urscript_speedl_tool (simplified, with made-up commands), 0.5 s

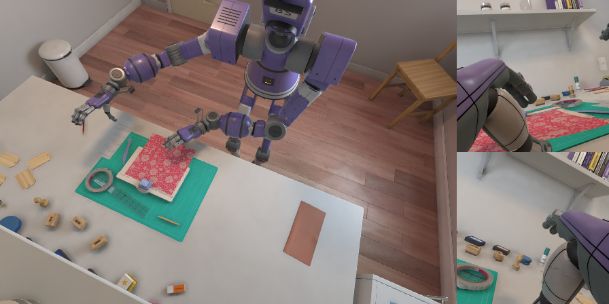R -492 809 554, -15 72 -68, -42 -67 -61, 96, tips 15 -36 106, 21 129 107, 4 130 108, -12 131 104. L -204 892 525, -76 58 -29, 31 72 62, 58, tips 15 -10 124, 21 -83 125, 4 -83 125, -13 -83 122. Camera 944, 6 88 48, 100 -7 0

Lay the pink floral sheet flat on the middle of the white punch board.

right: speedl(in_tool([0.000, 0.000, 0.000, 0.00, 0.00, 0.00]), a=5)
right: rq_move(0)
right: set_thumb([0.000, 0.000, 0.000])
right: set_index([0.000, 0.000, 0.000])
right: set_middle([0.000, 0.000, 0.000])
right: set_ring([0.000, 0.000, 0.000])
left: speedl(in_tool([-0.005, -0.008, 0.007, -0.17, -0.04, -0.11]), a=5)
left: rq_move(103)
left: set_thumb([0.000, 0.000, 0.000])
left: set_index([0.000, 0.000, 0.000])
left: set_middle([0.000, 0.000, 0.000])
left: set_ring([0.000, 0.000, 0.000])
